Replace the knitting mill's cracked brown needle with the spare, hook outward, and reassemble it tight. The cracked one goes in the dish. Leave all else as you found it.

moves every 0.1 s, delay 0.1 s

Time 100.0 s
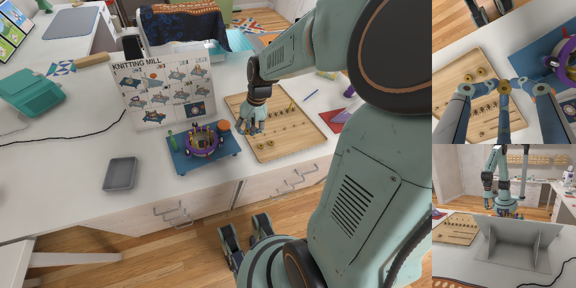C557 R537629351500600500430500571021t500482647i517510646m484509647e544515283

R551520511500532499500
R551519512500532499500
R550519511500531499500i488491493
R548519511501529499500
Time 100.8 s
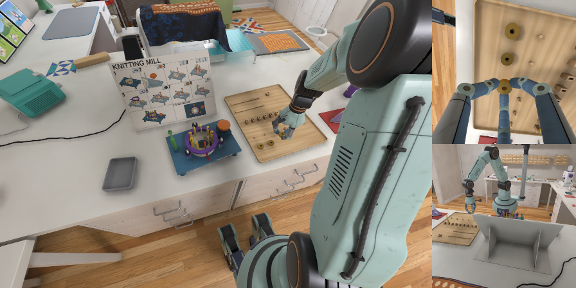C557 R576646359500600500507500600021t500482647i517509646m484509646e557525300

R502519500500501500500
R500513500
R499507500
hold
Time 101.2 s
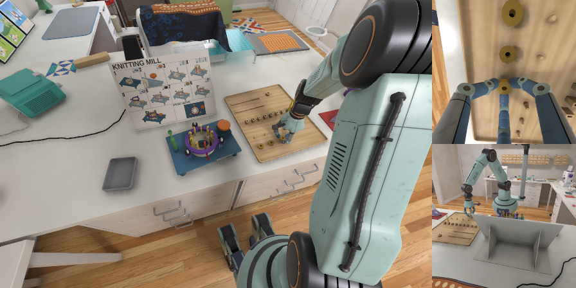C557 R577654360500600499508501600021t500482647i517509646m484509646e558528304

R500500499
hold
R500500500t500508496i490494495m510493495
Rt500503499i497498499m503498499
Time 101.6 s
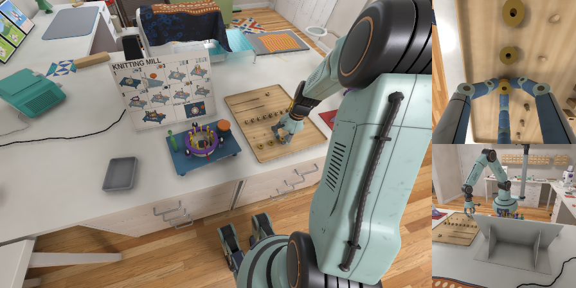C557 R577654360500600499508501600021t500482647i517509646m484509646e558528304

Rt500499500i501501500m499501500
Rt500497500i503502500m497502500
Rt500495500i504502500m496502500
Rt500490500i508505500m492504500
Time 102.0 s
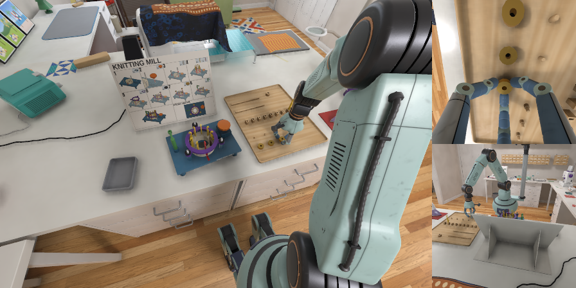C557 R577654360500600500508501600028t500478647i520511646m481511647e558528304

Rt500492500i505503500
Rt500496500
hold
hold
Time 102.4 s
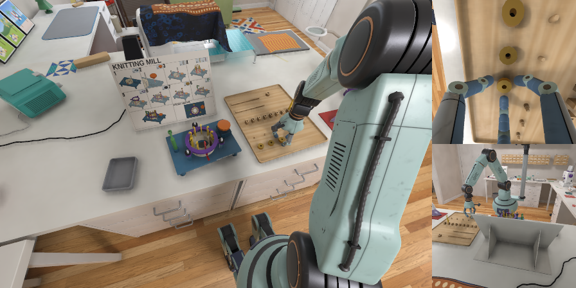C557 R577654360500600500508500600042t500471647i525514647m475515647e558528304

hold
hold
R498487500t500489500i510506500m490505500
R494475499500499500500t500477500i520512500m480511500
R479470497500496500500t500468500i529517500m472516500
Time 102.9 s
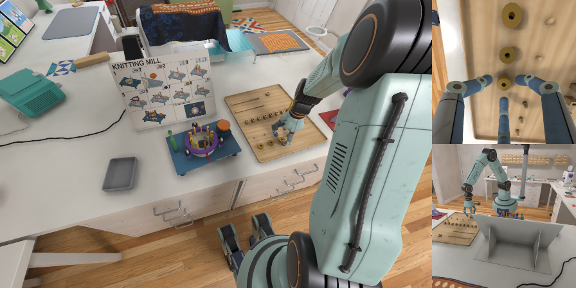C557 R576649359500600500508500600062t500460647i533519647m466519647e556526300

R464471495500494500500t500464499i532519499m468519499
R454472494500492500500t500472500i528516499m472517499
R450473492500491500500
R448473492500490500500t500492499
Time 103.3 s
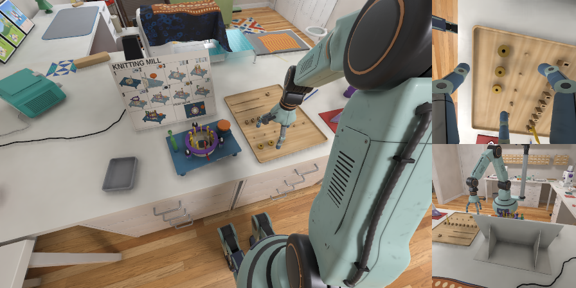C557 R557636357501600500496500600142t500422647i569540647m431540647e548518290

R448474492500490501500t500496499
R448474492499490501500
R448474492499490501500
R447477492499490501500
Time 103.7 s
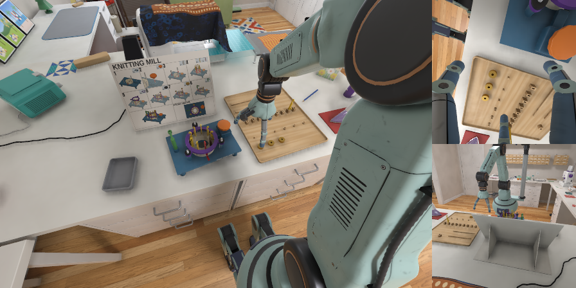C557 R534625353501600500481500598142t500418646i571541646m429541647e543514281

R446481492500490501500
R444489492500490501500
R443495492500490501500
R447499492499491500500
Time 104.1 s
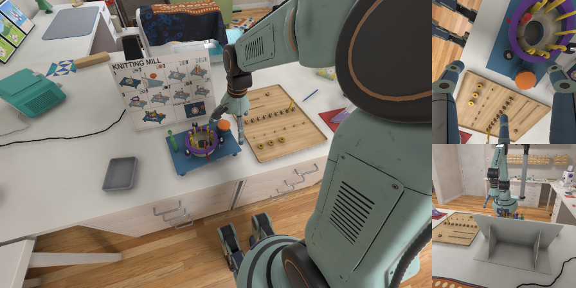C557 R510619350500600500466500594142t500418646i571541646m429541647e538514279

R451500493499491500500
R458501494500492501500
R466501495500493501500
R476501496500495501500
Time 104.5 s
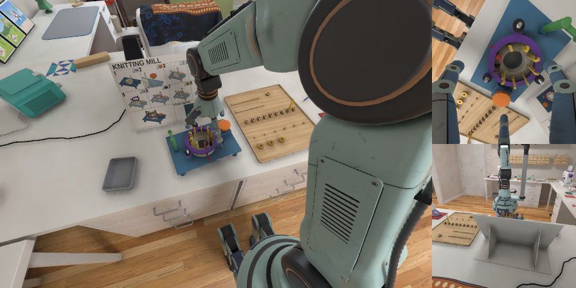C557 R490619347501600500454500589142t500418646i571541646m429541647e532516282

R483501498500497501500
R490501499
R495501499
hold
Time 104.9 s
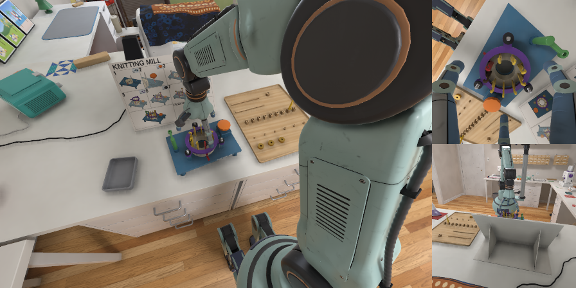C557 R486620346500600500453500588142t500418646i571541646m429541647e530517283

hold
hold
R499511501
R499523502
R499528501
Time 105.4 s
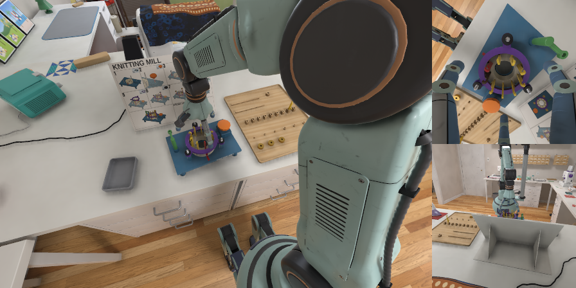C557 R485624347500600500453500588142t500418646i571541646m429541647e528519285

R500528500
R500524500
R500519500
R500510500
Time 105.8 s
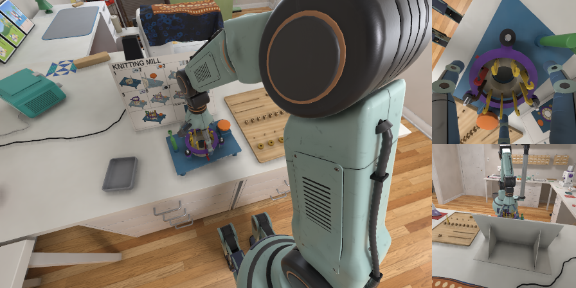C557 R485634347500600500453500588142t500418646i571541646m429541647e526522289

hold
R500500500
hold
Rt500506500i495497500m504497500
hold
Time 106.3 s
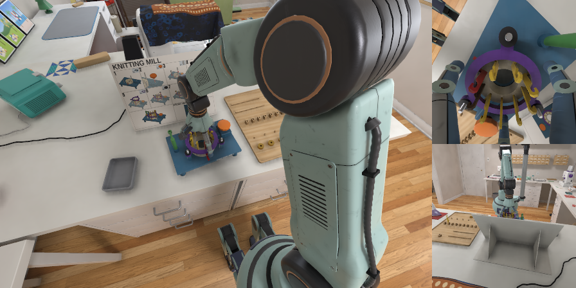C557 R485636347500600500453500588136t500424647i566538647m433538647e526522289

Rt500505500i496497500m504498500
Rt500504500i496497500m503498500
Ri495497500m504498500
Rt500503500
Rt500503500i496498500m503498500
Rt500498500i500501500m503498499
Rt500499500i499499500m499500500
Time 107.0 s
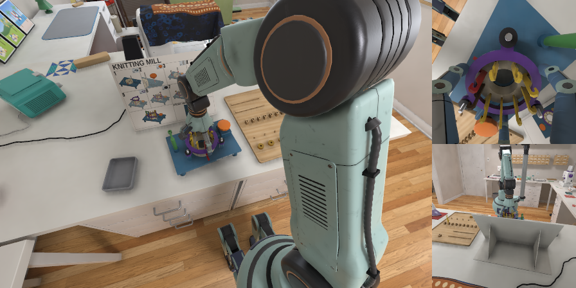C557 R485636347500600500453500588128t500427646i561535646m437536647e526522289

Rt500507502i490494502m508496502
Rt500515502i480489502m518490503
Rt500520502i474485501m525486502
hold
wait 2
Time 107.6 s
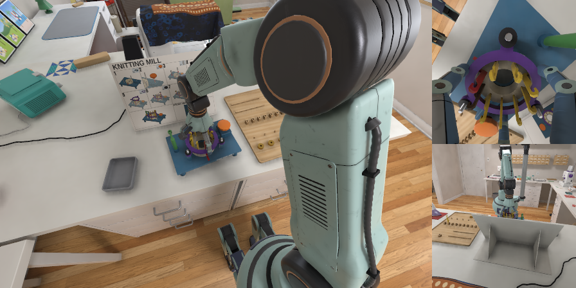C557 R485636347500600500453500588124t500428647i559535647m439535647e526522289

hold
R500495500
R500490500
R500487500
R500486500
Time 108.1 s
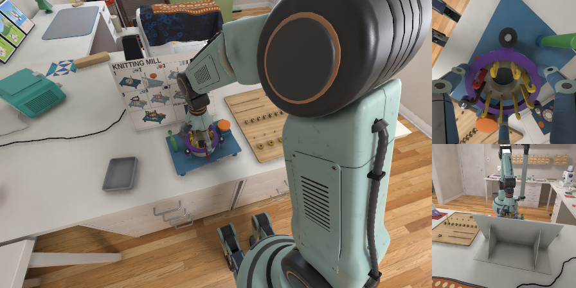C557 R485632347500600500453500588124t500428647i559535647m439535647e526521288

R500486500
R500486500
R500482500
R501477501500499500500
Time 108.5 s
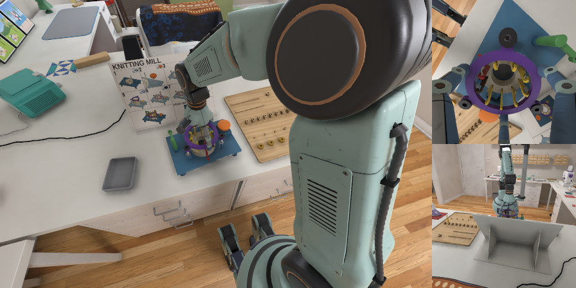C557 R485624347500600500453500588124t500428647i559535647m439535647e528519285

R505473507
R511473514500498500500
R519485524500496500500
R525498532500495500500
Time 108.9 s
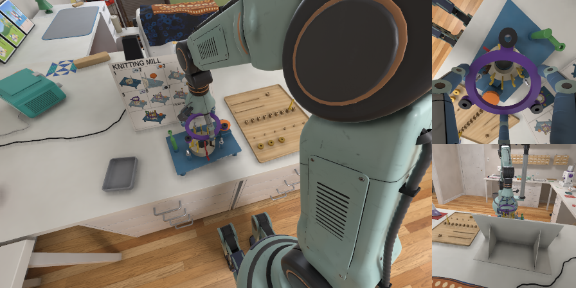C557 R490615353500600500449500586124t500428647i559535647m439535647e531518285

R528505535500495500500
R528506535500495500500
R528506535500495500500
R528507536500495500500
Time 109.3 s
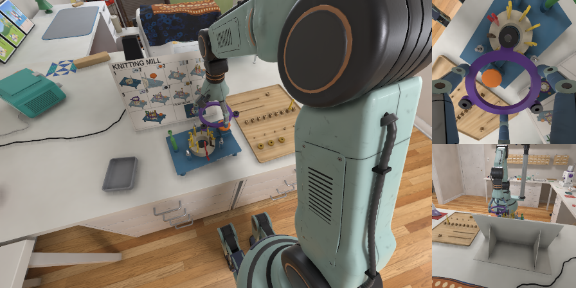C557 R503618368500600499443500582124t500428647i559535647m439535647e532523294

R528509535501495500500
R528511534501495499500
R527512534501495499500
R527514534501495500500
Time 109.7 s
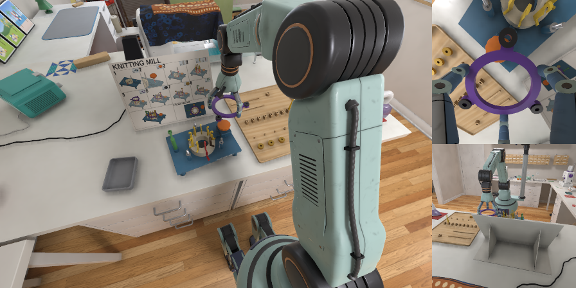C557 R516623385500600499436500577124t500428647i559535647m439535647e535531304

R527516533501495500500
R526517532501496500500
R525518532500496500500
R526518533500495500500
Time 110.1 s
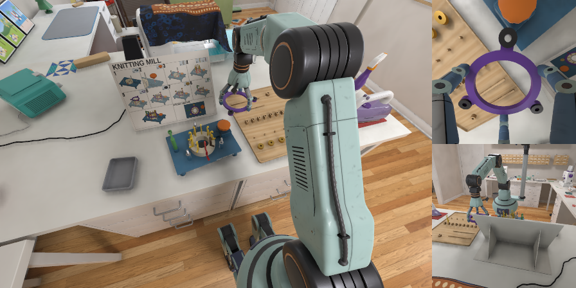C557 R527630397500600499431500573124t500428647i559535647m439535647e538542316

R526519532501495500500
R525519531501495500500
R523518530501496500500
R521518528501497500500
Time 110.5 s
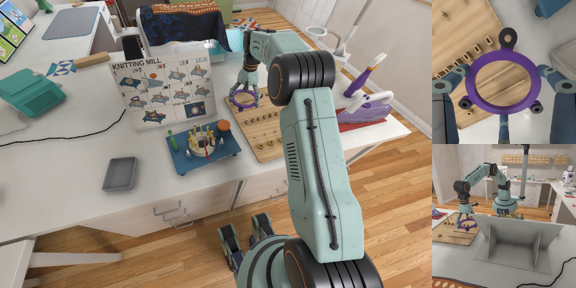C557 R538638411500600499426500567124t500428647i559535647m439535647e543559327

R517519521501497500500
R513520515
R506517508501499499500
R502514504
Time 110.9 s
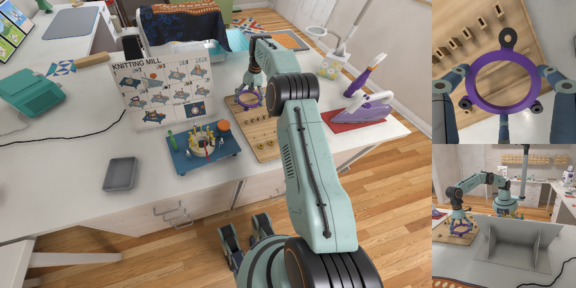C557 R543647418500600500424500565124t500428647i559535647m439535647e546572332

R500508501
R500505500
hold
hold
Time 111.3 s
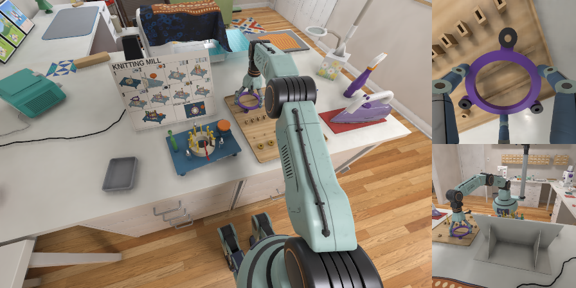C557 R543649418500600500424500565124t500428647i559535647m439535647e546573332

hold
R501503499
R501508498
R501510499
R500510500
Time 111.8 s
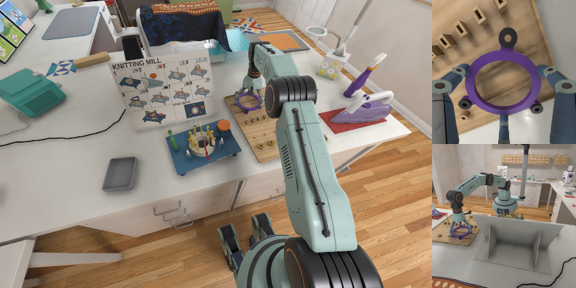C557 R544651418500600500424500565124t500428647i559535647m439535647e546573332

R500509500
R500507500
R500504500
hold
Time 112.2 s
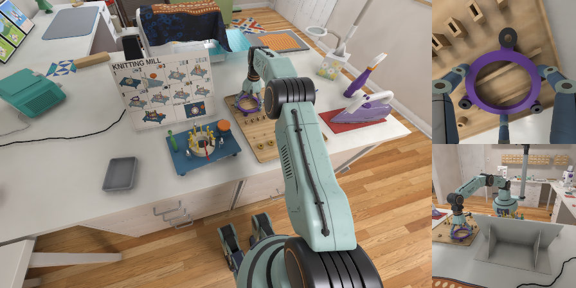C557 R544654418500600500424500565124t500428647i559535647m439535647e546575333

hold
Rt500509502i487493502m512494502
Rt500500499i500500501m500500501
Rt500498500i502501500m498501500
Rt500496500i503502500m497502500
Rt500491500i510505500m492504500
Rt500492500i510505500m492504500
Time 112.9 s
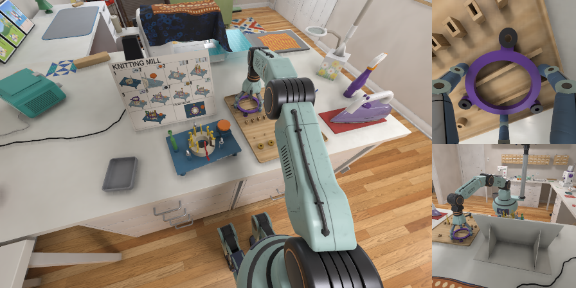C557 R544655418500600500424500565133t500424647i563537647m436537647e546574333

Ri506503500
Rt500499500m499501500
hold
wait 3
R500488500t500513500i489494500m511494500
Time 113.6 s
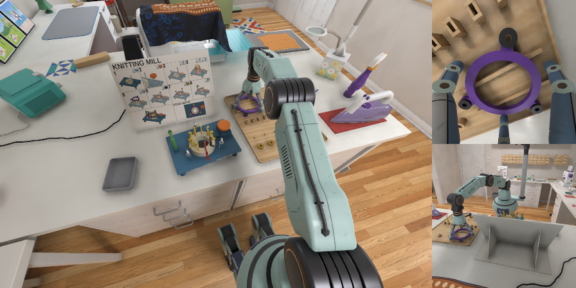C557 R544655418500600500424500565142t500418646i571541647m429541647e546574333

R499474498500499501500
R492465487500494501500t500511500i491495499m508495499
R484465475500488500500t500507500i492495499m507495499
R477466465500483500500t500505500i491495500m509495500
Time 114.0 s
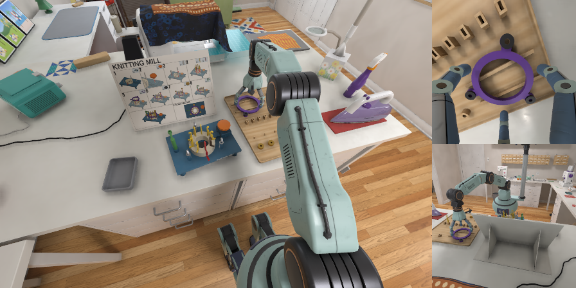C557 R540642412500600501418499558119t500432647i558534647m441534647e544560327

R473469459499480500500t500505500i490494500m509495500
R472471456499479500500t500506500i490494500m510495500
R471473455500478500500t500507500i490494500m509495500
R471476455500478500500t500508500i490494500m509494500
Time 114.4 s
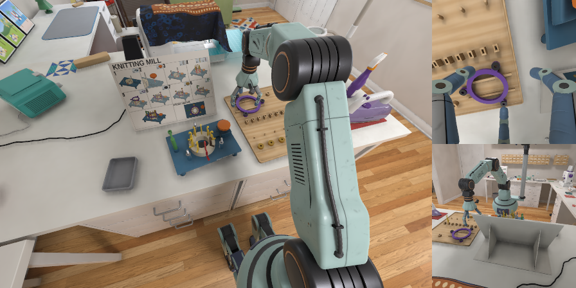C557 R530630396500600501406499534098t500439647i547527647m452528647e539538312

R470478454499477500500t500508500i490494500m510494500
R469481453499477500500t500508500i490494500m510494500
R469484453499477500500t500508500i490494500m511494500
R469489452499476500500t500509500i489494500m511494500
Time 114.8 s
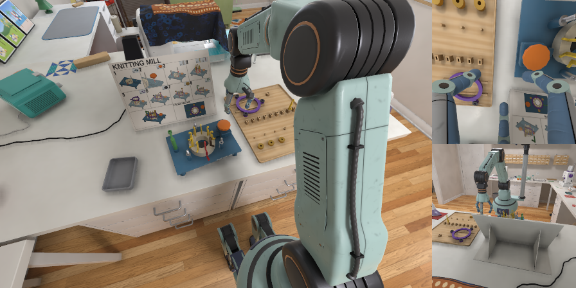C557 R515620373500600501400500495070t500450647i534520647m465520647e536524296

R468493452499476500500t500511500i489494500m511494500
R470496454499478500500t500512500i489494500m511493500
R473499458499480500500t500512500i490494500m511493500
R477500465499483500500t500513500i495497500m506497500
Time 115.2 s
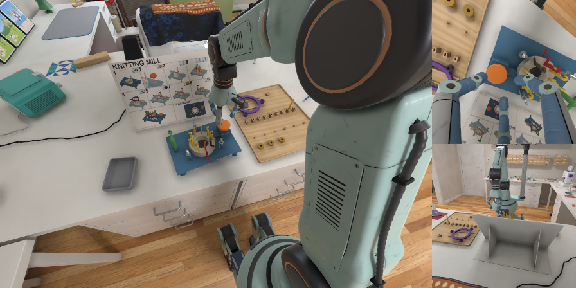C557 R502619353500600501407501462041t500465647i521512647m478513647e535516283

R481501471499485500500t500513499i496498499m505497499
R486501479499489500500t500505499i497498499m503498499
R491501486499493501500t500503498i493496497m508496497
R494500492500496501500t500504500i499499500m501500500
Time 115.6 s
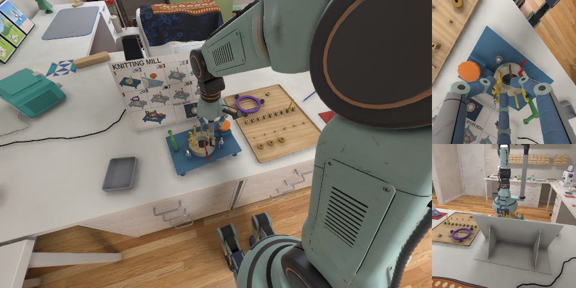C557 R495619343500600500415500447026t500475646i516509646m484509646e534514279

R497500496500498500500t500503501
Rt500503501
Rt500501500i499499500m501499500
Rt500502500i501501500m499500500
